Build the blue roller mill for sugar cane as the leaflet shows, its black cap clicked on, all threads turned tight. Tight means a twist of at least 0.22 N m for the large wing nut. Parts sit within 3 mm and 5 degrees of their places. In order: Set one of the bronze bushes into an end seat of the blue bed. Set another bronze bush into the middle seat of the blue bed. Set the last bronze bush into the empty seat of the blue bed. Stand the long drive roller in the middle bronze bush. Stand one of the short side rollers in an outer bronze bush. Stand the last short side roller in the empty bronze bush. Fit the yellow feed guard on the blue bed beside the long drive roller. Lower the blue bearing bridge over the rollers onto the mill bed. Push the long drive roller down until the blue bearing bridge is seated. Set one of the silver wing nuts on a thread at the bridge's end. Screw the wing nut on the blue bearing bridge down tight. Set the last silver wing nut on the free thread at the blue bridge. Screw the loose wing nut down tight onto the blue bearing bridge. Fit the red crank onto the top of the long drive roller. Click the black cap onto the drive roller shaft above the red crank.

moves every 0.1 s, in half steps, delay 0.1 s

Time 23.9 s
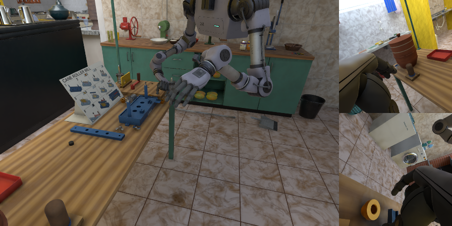C529 R485646580479589460577490437036t515512624i524581626m505543575r489540566l473537560e535570651 L508582422460591494556530577096t515512623i526395624m505394625r484394622l460398603e604589474

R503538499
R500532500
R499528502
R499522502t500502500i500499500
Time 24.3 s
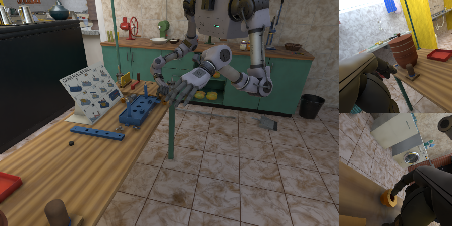C529 R486652580479589459577489437036t515512624i524581625m505543575r489540566l473537560e537573647 L508582422460591494556530577096t515512623i526395624m505394625r484394622l460398603e604589474

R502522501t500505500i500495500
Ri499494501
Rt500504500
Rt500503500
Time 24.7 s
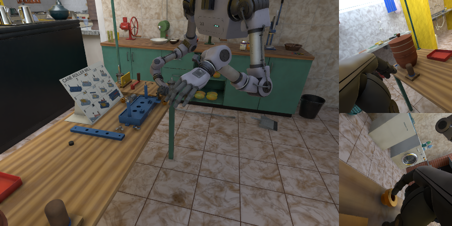C529 R485653580481589458577487437031t515516624i524581625m505543575r489540566l473537560e536573647 L508582422460591494556530577096t515512623i526395624m505394625r484394622l460398603e604589475

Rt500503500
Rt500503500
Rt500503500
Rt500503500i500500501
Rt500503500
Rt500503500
